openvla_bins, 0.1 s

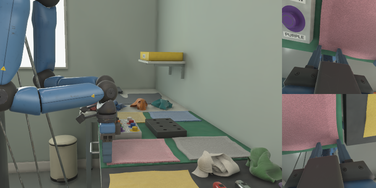R -117 213 968, -1 99 16, 18 15 -97, 44. L -143 183 1150, -1 99 16, 19 16 -97, 44. Base. Camera 1181, 1 -99 -15

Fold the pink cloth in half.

128 129 128 128 128 128 120 128 130 128 128 128 128 119 128 128 128
